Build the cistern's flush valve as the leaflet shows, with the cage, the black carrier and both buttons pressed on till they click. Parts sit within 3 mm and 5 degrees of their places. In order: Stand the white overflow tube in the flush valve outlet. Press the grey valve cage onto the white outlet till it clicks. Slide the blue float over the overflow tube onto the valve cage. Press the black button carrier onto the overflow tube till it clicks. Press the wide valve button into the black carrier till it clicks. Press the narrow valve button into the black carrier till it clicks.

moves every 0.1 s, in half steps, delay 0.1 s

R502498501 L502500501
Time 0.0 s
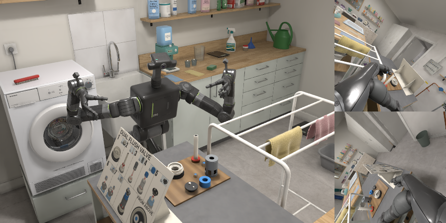C525 R408655604594522476469537412096t515488623i521606624m504606625r487607622l472604602e349701676 L559653645414522454454505589096t515512623i521394624m504394625r487393622l472396602e591722702

R501494503e498490510 L501494503e503494508
R500482504e495470526 L500480504e507478525
R498466506498500499500e492448540 L499464506498500499500e509458541
R499450508e489430541 L499450508e506444546
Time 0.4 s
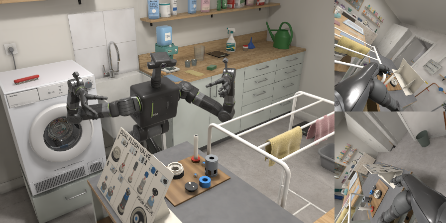C525 R408652604595522476469536412096t515488623i521606624m504606625r487607622l472604602e348696680 L558650645414522454454505589096t515512623i521394624m504394625r487393622l472396602e592719706

R498440506e487420536 L499440506e505434544
R501438503e486416527 L501438503e502430536
R503444499e488424523 L503444499e497436532
R503448499e490430519 L503450499e494442528
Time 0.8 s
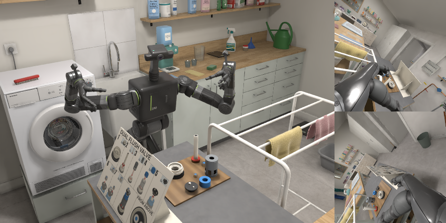C525 R408642605595522476469536412096t515488623i521606624m504606625r487607622l472604602e346682685 L558639646414522454454506589096t515512623i521394624m504394625r487393622l472396602e592706713

R503448499e490432518 L503452499e495444526
R503454499e491438516 L503456499e494450524
R503456499e491440516 L503458497e495450522
R503458497e492442514 L503458497e493450521
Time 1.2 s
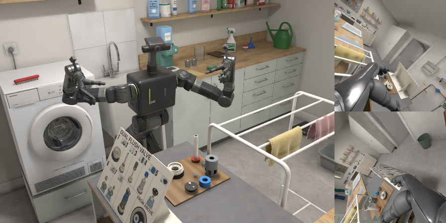C525 R408633605595522476469536412096t515488623i521606624m504606625r487607622l472604602e344669688 L558630646414522454454506589096t515512623i521394624m504394625r487393622l472396602e591696717

R503452497e492434514 L503454497e496446520
R503452497e493434512 L503454497e496446520
R503452497e492432514 L505456498e498446521
R505458498e494436515 L506462496e497450523
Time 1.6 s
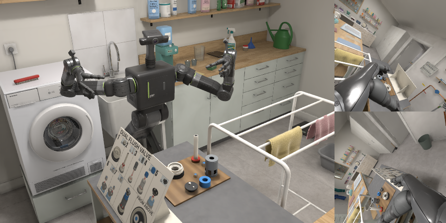C525 R408624605595522476469536412096t515488623i521606624m504606625r487607622l472604602e343657691 L558622646414522454454506589096t515512623i521394624m504394625r487393622l472396602e591686721

R506468496502500501500e494440519 L506472496502500501500e496458524
Re497458516 L504486495e498474521
Le501488513
R503498497
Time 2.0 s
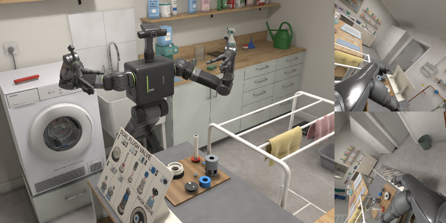C525 R408620605595522476469537412096t515488623i521606624m504606625r487607622l472604602e342649693 L558618645414522454454505589096t515512623i521394624m504394625r487393622l472396602e590680724

hold
hold
hold
B501498499
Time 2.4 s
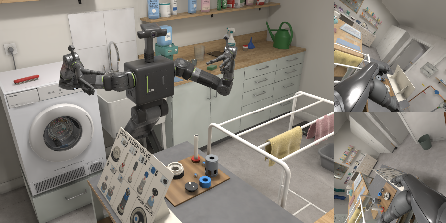C525 R408620604595522476469537412096t515488623i521606624m504606625r487607622l472604602e342649693 L558618645414522454454505589096t515512623i521394624m504394625r487393622l472396602e591680725

B504489493
B509475483
B514461473
B518451467
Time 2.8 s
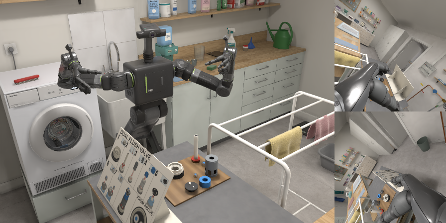C525 R402619602594523473466536413096t515488623i521606624m504606625r487607622l472604602e339649692 L554618639413521456456505590096t515512623i521394624m504394625r487393622l472396602e588680719

B520445464
B520445464
B517451467
L508498508 B513462474
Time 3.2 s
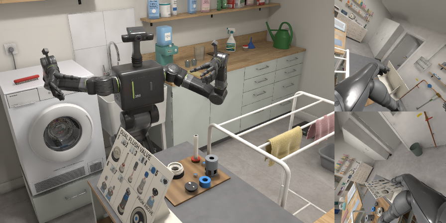C525 R374621588591522464458537417096t515488623i521606624m504606625r487607622l472604602e323649687 L528618609409522466466505594096t515512623i521394624m504394625r487393622l472396602e573680688

B509475483
hold
hold
hold
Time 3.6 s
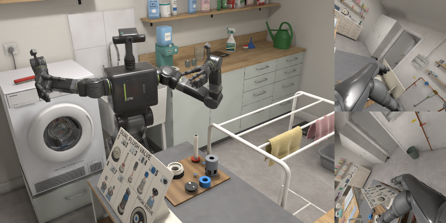C525 R364620586589522460455537419096t515488623i521606624m504606625r487607622l472604602e314649685 L520618600407522469470505595096t515512623i521394624m504394625r487393622l472396602e565680674

hold
hold
hold
hold
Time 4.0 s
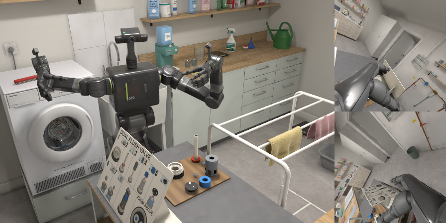C525 R365620586589522460455537419096t515488623i521606624m504606625r487607622l472604602e315649685 L520618601407522469470505595096t515512623i521394624m504394625r487393622l472396602e565680674

hold
hold
R504498500 L504500500
Lr500503501
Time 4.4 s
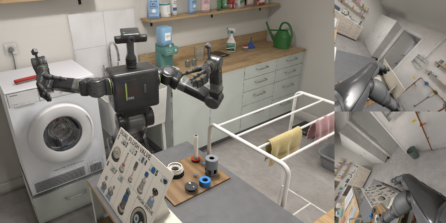C525 R364620586589522460455537419096t515488623i521606624m504606625r487607622l472604602e314649685 L520618601407522469470505595096t515512623i521394624m504394625r487393622l472396602e565680674

Li501500500m501500500r500525500l501510505
Li502500500m502500500r501555484l504540505
Li502500500r502558458l507562483
Lr502537446l506551456
